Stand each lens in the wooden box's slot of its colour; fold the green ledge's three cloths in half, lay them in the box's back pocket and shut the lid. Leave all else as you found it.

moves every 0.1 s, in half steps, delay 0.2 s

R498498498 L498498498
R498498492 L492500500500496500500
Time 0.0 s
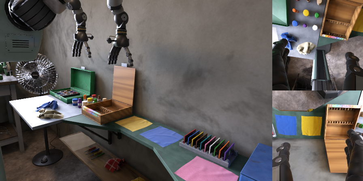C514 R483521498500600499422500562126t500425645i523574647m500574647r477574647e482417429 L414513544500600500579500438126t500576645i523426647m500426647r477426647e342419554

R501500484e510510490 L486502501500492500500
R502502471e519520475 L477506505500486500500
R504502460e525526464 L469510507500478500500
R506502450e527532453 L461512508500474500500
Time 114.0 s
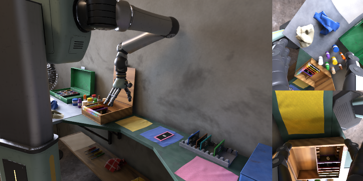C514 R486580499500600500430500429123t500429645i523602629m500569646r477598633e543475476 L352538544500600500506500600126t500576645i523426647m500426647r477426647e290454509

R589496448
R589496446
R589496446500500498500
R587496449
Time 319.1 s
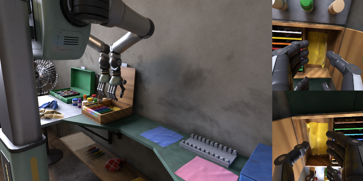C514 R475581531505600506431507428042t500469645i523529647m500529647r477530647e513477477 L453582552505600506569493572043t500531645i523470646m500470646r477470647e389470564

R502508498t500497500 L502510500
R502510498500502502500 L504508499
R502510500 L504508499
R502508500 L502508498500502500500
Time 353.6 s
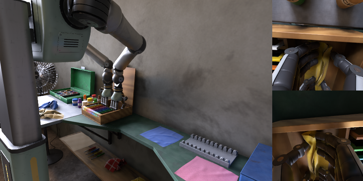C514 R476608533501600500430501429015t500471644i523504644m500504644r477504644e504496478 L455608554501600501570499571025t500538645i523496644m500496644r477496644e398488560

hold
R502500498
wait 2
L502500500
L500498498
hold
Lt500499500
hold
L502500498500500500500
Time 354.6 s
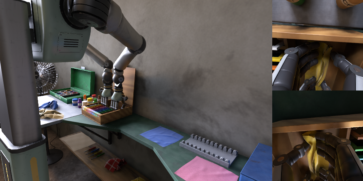C514 R476609533501600500430501429014t500472644i523504644m500504644r477504644e503496478 L455608554501600501570499571025t500538645i523496644m500496644r477496644e397488560

Rt500501500
Rt500502500 Lt500490500
Rt500504499 Lt500484500
hold
hold
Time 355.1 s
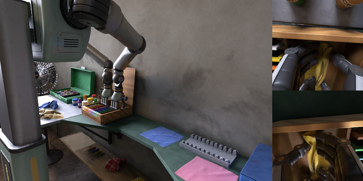C514 R476609533501600500430501429014t500472644i523504644m500504644r477504644e504496478 L455608554502600501570498571023t500537645i523496644m500496644r477496644e397488560

Rt500502500
Lt500497500
hold
hold
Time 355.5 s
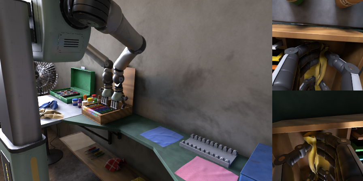C514 R476609533501600500429501429011t500476643i523504644m500504644r477504644e504496478 L455608554502600501570498571010t500524645i523496644m500496644r477496644e397488560

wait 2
Rt500505501
Rt500504502
Rt500503502
Rt500503502
Rt500503502
Rt500504501
hold
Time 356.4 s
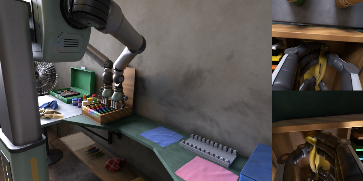C514 R476608533501600500429501429007t500479645i523504644m500504644r477504644e504495478 L455607554502600501570498571010t500523645i523496644m500496644r477496644e397488560

Rt500502499
Rt500500498
Rt500499497
Rt500498497
Rt500497497
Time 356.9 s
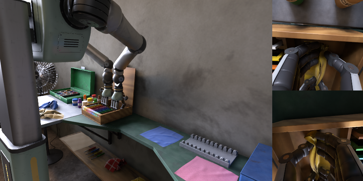C514 R477608533501600501429501429006t500480645i523504644m500504644r477504644e504495478 L455607554502600501570498571010t500523645i523496644m500496644r477496644e397488560

Rt500498499
Rt500499501
Rt500500502
Rt500501502 L497500497
R502500498t500502502 L500500498
R502500500t500504502 L502500500t500498500
Rt500505502 L502500500t500496500
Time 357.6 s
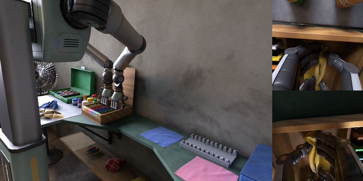C514 R476608533501600500430501429008t500478644i523504644m500503644r477504644e504496478 L455607554502600501570498571010t500523645i523496644m500496644r477496644e397488560

Rt500504502 L502500500
Rt500502502
Rt500500501
Rt500497499
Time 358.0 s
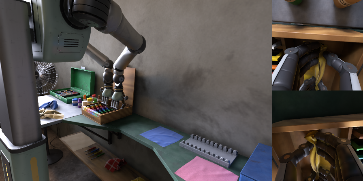C514 R477608533501600501429501429005t500481646i523504644m500504644r477504644e504495478 L456607555501600501570498571007t500520645i523496644m500496644r477496644e398488560

Rt500494497
R499504496t500492496
Rt500492496
hold
Rt500500501
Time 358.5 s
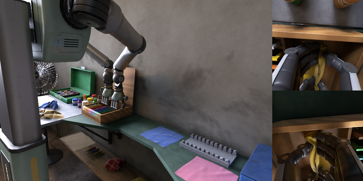C514 R477608533501600500430501429008t500478644i523504644m500504644r477504644e503496478 L456607555501600501570498571006t500520645i523496644m500496644r477496644e398488560

Rt500506503
hold
hold
hold
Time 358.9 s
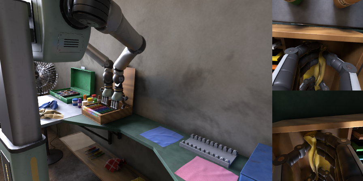C514 R477608533501600500430501429011t500475643i523504644m500504644r477504644e503496478 L456607555501600501570498571006t500520645i523496644m500496644r477496644e398488560

hold
Ri500503503m500502503r500503503 Lt500497500i500497503m500497503r500497503
Rt500506500i500501503m500500503r500500503 Lt500495500i500500503m500500503r500500503
Ri500500502m500499502r500499502 Lt500494500i500501502m500501502r500501502
Ri500498501m500496500r500496500 Li500504500m500504500r500504500
R499502496t500506500i500497501m500497500r500495500 Lt500494500i500505500m500505500r500505500
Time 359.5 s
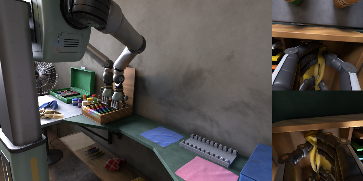C514 R477608534501600501429501429007t500479645i523505645m500504646r477506646e504495478 L456607555501600501570498571006t500518645i523494646m500494646r477494646e398488560

Rt500506499i500497501r500496500 Lt500494500m500504500
Rt500507499 Lt500494499
Rt500505498i500499500 Lt500495498m500503499
Rt500508497i500499499m500496499r500497499 Lt500491497i500503499m500506498r500503499
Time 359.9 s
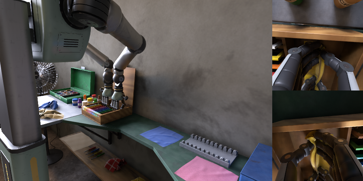C514 R477608533501600500430501429002t500483646i523501646m500502647r477502647e503495478 L455607555501600501570499571000t500515646i523499647m500497647r477499647e398488560

Rt500512495i500497498m500494497r500495497 Lt500488495i500505498m500507497r500505498
hold
Rm500494498
Rr500497499 Li500501499m500508497
hold
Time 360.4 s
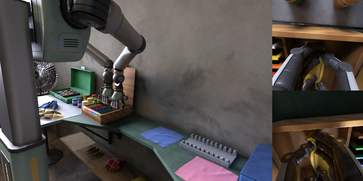C514 R477608533501600500430501429001t500484646i523498645m500503646r477499646e503495478 L456607555501600501570499571000t500514646i523503645m500496647r477502646e398488560

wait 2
R501500496 L500500498
R501498496 L500498498
R501496496 L500494498
R501492496 L500490498
R499488496m500492497 L500488498
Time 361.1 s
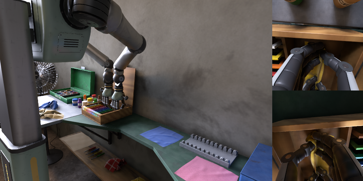C514 R477608533501600500430501429001t500485645i523498645m500503647r477499646e504495478 L456607555501600501570499571000t500514646i523504644m500496647r477502646e398487560

R499484496 L500486498
R501482496 L500484498
R502482498 L500482498
R502482498 L499480496
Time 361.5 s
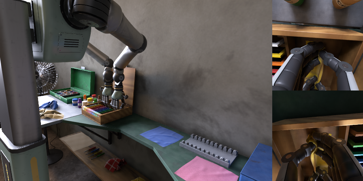C514 R476606533501600500430500429001t500486645i523498645m500504648r477498646e505494478 L456605555501600501570499571000t500513646i523504644m500495648r477503646e397486561

R501482496 L499480496
R501480496 L502480498
R500480498 L500482498
R500484498 L500484498
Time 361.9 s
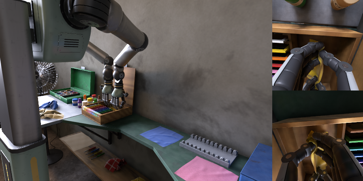C514 R477602533501600500429500429001t500486645i523498645m500504648r477498646e506492478 L455601555501600501570499571000t500512646i523504644m500495648r477503646e396484561

R499486496 L500486498
hold
hold
hold
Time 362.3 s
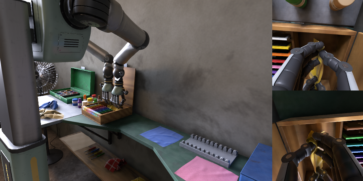C514 R477599533501600500430501429001t500486645i523498645m500504648r477498646e507490478 L456598555501600501570499571000t500512646i523504644m500495648r477503646e395482562

hold
hold
hold
R501492496 L499492496
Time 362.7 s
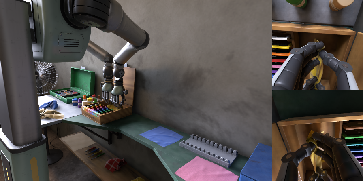C514 R477598533501600500429500429001t500486645i523498645m500504648r477498646e508490478 L456598555501600501570499571000t500512646i523504644m500495648r477503646e395482562

R499486496 L499484496
R499478496 L499476496
R499470494 L497470495
R499462494 L497464495
R499460494 L497460495
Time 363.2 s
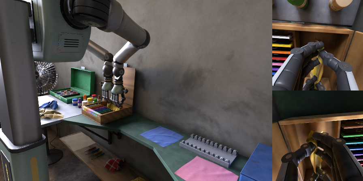C514 R476596533501600500429500429001t500486645i523498645m500504648r477498646e508488477 L455595555501600501570499571000t500512646i523504644m500495648r477503646e394480562

R497460495 L497460495
R496460493 L497460495
R496458493 L497460495e500476502
R499458494 L497458495e500470502
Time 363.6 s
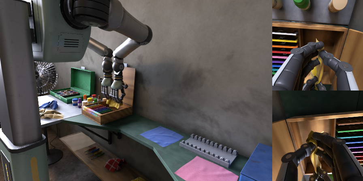C514 R476588532501600500430501429001t500486645i523498645m500504648r477498646e511483477 L455587554501600501570498571000t500512646i523504644m500495648r477503646e392476563

R497460495 L497458495e498476502
R498460492 L497460495
R496466493e502474502 L497464495
R499470496e500472502 L497470495
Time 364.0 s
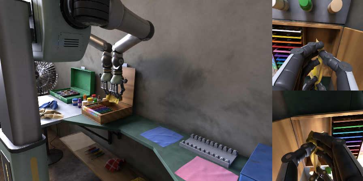C514 R475579532501600500429501429001t500486645i523498645m500504648r477498646e513478477 L454578553501600501570499571000t500512646i523504644m500495648r477503646e390470564

R499480494e498476502 L497480497
R499486496e497480503 L499486496
R499492496e496488501
L500496498
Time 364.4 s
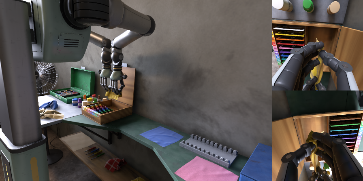C514 R475573531501600500429501429001t500486645i523498645m500504648r477498646e514473477 L453572553501600501570498571000t500512646i523504644m500495648r477503646e388467564

hold
hold
hold
hold
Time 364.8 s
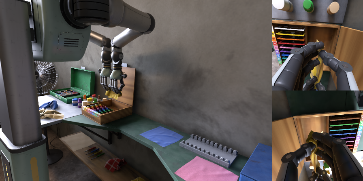C514 R474572531501600500429500429001t500486645i523498645m500504648r477498646e514471477 L453571553501600501570499571000t500512646i523504644m500495648r477503646e388466564

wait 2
R508498488 L506498489
R514500481 L514500479
R522500471 L522500469
R528502459 L529500461
R535502454 L535502454
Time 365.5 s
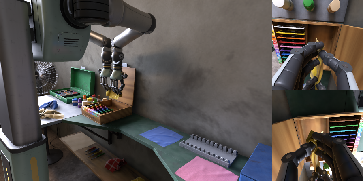C514 R476572530501600500429500429001t500486645i523498645m500504648r477498646e516471476 L455572551501600501570499571000t500512646i523504644m500495648r477503646e390467564

R540502448 L538502449
R540502447 L538502447
R540502447 L540502447
R540502447 L540502447
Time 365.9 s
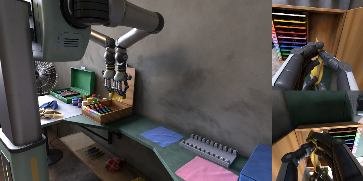C514 R483573520500600500429500429001t500486645i523498645m500504648r477498646e525471469 L462572542501600501570499571000t500512646i523504644m500495648r477503646e399468562

R540504448 L538502447
R540504447500500500500 L537502445
R540504447 L538502447
R540502447 L538502449
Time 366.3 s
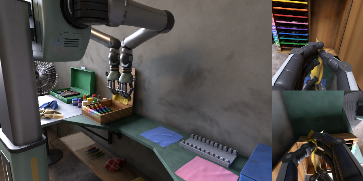C514 R492574509500600500429500429001t500486645i523498645m500504648r477498646e535471459 L471573531501600501570499571000t500512646i523504644m500495648r477503646e410471558

R538502447 L538502449
R538504449 L536504447
R538508449 L536508447
R533518452 L533518452e546512468
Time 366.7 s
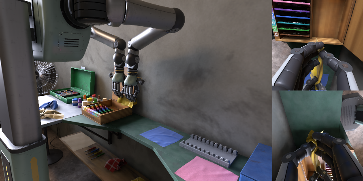C514 R501575498500600500429500429001t500486645i523498645m500504648r477498646e543471448 L480574519501600501570499571000t500512646i523504644m500495648r477503646e422473553

R526532458e517514464 L526532460
R518546468e508518480 L516544468
R510552479 L508552478
R504562483 L503562483
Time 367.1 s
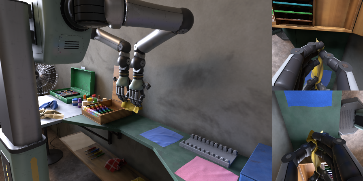C514 R508580487500600500429500429001t500486645i523498645m500504648r477498646e548473437 L487579509501600501570499571000t500512646i523504644m500495648r477503646e432476546

R504560489 L504560491
R508558500 L509558502
R515552513502500498500 L515554513
R523548524 L521548524502500498500
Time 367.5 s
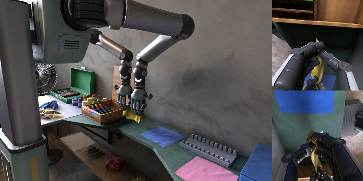C514 R510593483500600500429500429001t500486645i523497645m500504648r477498646e548480435 L489592505501600501570499571000t500512646i523504644m500495648r477503646e436485541

R529542531 L529540531
R527532531502500500500 L527532531502500498500
R521522524 L521524524
R516516519502500498500 L516518517502500498500
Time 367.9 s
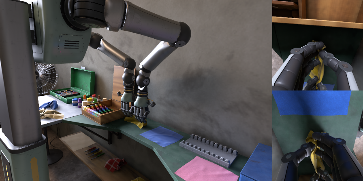C514 R516604488501600500429500429001t500486645i523497645m500504648r477498646e546486438 L495603510501600501570498571000t500512646i523504644m500495648r477503646e438491537

R508510510502500498500 L509510512
R503504505
hold
hold
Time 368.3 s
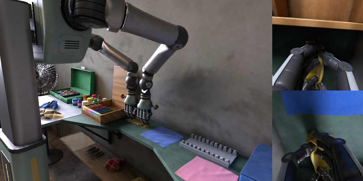C514 R520608492501600501430502429001t500486645i523497645m500504648r477498646e544489440 L499607514502600502570497571000t500512646i523504644m500495648r477503646e440494534

hold
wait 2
R496496501 L496500501
hold
R496498501 L496498501
